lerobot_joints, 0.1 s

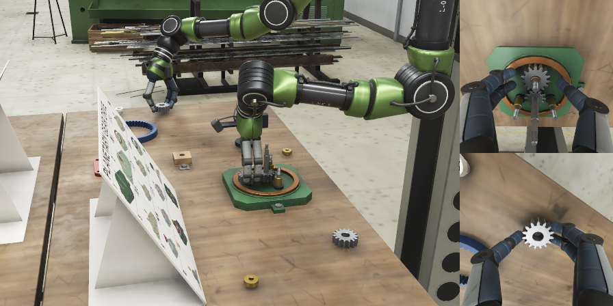R joints 26 30 52 39 -70 102, 636 -414 29, 0 0 -100, -74 -67 0, 41, tips 0 -29 145, 12 29 146, -12 29 147. L joints -3 -7 106 40 -93 100, 422 132 57, 0 0 -100, 5 -100 0, 64, tips 0 41 145, 12 -41 147, -12 -40 146. Torso joints 761. Base. Camera 566 1309 622, -8 -91 -41, -100 8 0
{"right_j1.pos": 25.6, "right_j2.pos": 30.1, "right_j3.pos": 52.1, "right_j4.pos": 39.3, "right_j5.pos": -69.7, "right_j6.pos": 102.1, "right_grip.pos": 32, "right_thumb_x.pos": 0.0, "right_thumb_y.pos": -28.9, "right_thumb_z.pos": 144.8, "right_index_x.pos": 11.5, "right_index_y.pos": 28.9, "right_index_z.pos": 146.4, "right_middle_x.pos": -11.5, "right_middle_y.pos": 29.1, "right_middle_z.pos": 146.6, "left_j1.pos": -3.0, "left_j2.pos": -7.0, "left_j3.pos": 105.8, "left_j4.pos": 39.8, "left_j5.pos": -92.9, "left_j6.pos": 100.3, "left_grip.pos": 51, "left_thumb_x.pos": 0.0, "left_thumb_y.pos": 40.8, "left_thumb_z.pos": 145.3, "left_index_x.pos": 11.5, "left_index_y.pos": -40.6, "left_index_z.pos": 146.7, "left_middle_x.pos": -11.5, "left_middle_y.pos": -40.5, "left_middle_z.pos": 146.2, "t1.pos": 760.9, "forward.pos": 0.0, "left.pos": 0.0, "turn_left.pos": 0.0}

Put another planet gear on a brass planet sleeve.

{"right_j1.pos": 23.1, "right_j2.pos": 24.2, "right_j3.pos": 65.4, "right_j4.pos": 38.6, "right_j5.pos": -78.0, "right_j6.pos": 103.8, "right_grip.pos": 21, "right_thumb_x.pos": 0.0, "right_thumb_y.pos": -16.4, "right_thumb_z.pos": 141.8, "right_index_x.pos": 11.5, "right_index_y.pos": 18.7, "right_index_z.pos": 144.3, "right_middle_x.pos": -11.5, "right_middle_y.pos": 19.8, "right_middle_z.pos": 144.7, "left_j1.pos": -0.6, "left_j2.pos": -3.3, "left_j3.pos": 107.8, "left_j4.pos": 39.7, "left_j5.pos": -95.6, "left_j6.pos": 105.9, "left_grip.pos": 51, "left_thumb_x.pos": 0.0, "left_thumb_y.pos": 41.4, "left_thumb_z.pos": 145.2, "left_index_x.pos": 11.5, "left_index_y.pos": -40.6, "left_index_z.pos": 145.9, "left_middle_x.pos": -11.5, "left_middle_y.pos": -40.6, "left_middle_z.pos": 146.1, "t1.pos": 760.9, "forward.pos": -0.1, "left.pos": -0.1, "turn_left.pos": 0.0}
